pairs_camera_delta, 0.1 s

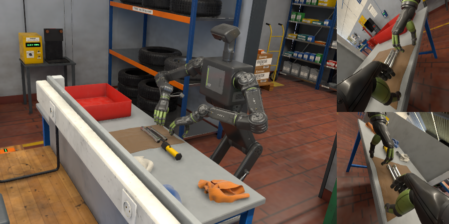R -32 65 2027, -11 98 17, -16 15 -98, 45, tips 15 17 125, 21 77 125, 4 77 126, -13 78 122, -28 80 110. L 56 125 1897, -24 88 42, 93 33 -15, 46, tips 15 -17 124, 21 -77 125, 4 -78 125, -13 -78 121, -28 -81 110. Base. Camera 1670, 8 -93 -36

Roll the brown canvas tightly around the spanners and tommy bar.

R: position x=+0 y=+1 z=-1 rotation rx=-3.1 ry=+8.0 rz=+2.4 grip=+8 thumb thumb_x=+0 thumb_y=-6 thumb_z=+0 index index_x=+0 index_y=+5 index_z=+0 middle middle_x=+0 middle_y=+5 middle_z=+0 ring ring_x=+0 ring_y=+5 ring_z=+0 little little_x=+0 little_y=+5 little_z=+0 | L: position x=+0 y=+0 z=+3 rotation rx=+1.9 ry=-7.9 rz=-1.4 grip=+9 thumb thumb_x=+0 thumb_y=+5 thumb_z=+0 index index_x=+0 index_y=-5 index_z=+0 middle middle_x=+0 middle_y=-5 middle_z=+0 ring ring_x=+0 ring_y=-5 ring_z=+0 little little_x=+1 little_y=-4 little_z=-1 | base forward=+0 left=+0 turn_left=+0.0
